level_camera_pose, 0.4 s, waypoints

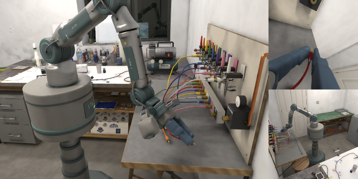R 183 456 595, 66 52 -54, -51 -22 -83, 12. Base. Camera 1363, -2 38 92, 100 4 0
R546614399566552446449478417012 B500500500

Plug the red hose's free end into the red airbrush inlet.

R523596403546552428428474436008
